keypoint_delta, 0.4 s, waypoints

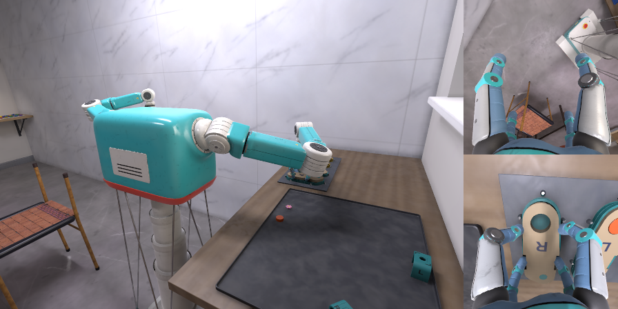R 304 472 1031, 1 100 -1, 96 0 29, 70, tips 0 -41 123, 42 0 123, 0 42 123, -42 0 123. L -465 321 1364, 0 100 0, 87 0 -50, 126, tips 0 73 123, 73 0 123, 0 -73 123, -73 0 123. Base. Camera 509, -2 33 94, 100 5 0

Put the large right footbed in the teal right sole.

R499503500515501504487501495t500510499i484500497m500484497r515500497 B500500500
